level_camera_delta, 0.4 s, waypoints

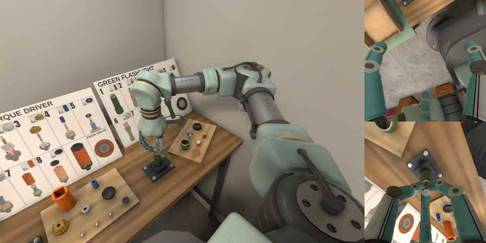R -92 463 420, 0 100 0, -39 0 -92, 11, tips 0 -11 146, 12 7 146, -12 7 147. L -293 213 -60, 0 100 0, 72 0 70, 142, tips 0 82 147, 71 -41 147, -71 -41 147. Base. Head -44 39. Camera 579, 0 63 78, 100 0 0

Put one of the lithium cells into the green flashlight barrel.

R500504499500501500489t500511494i484492490m516492490 L500500500500500500500
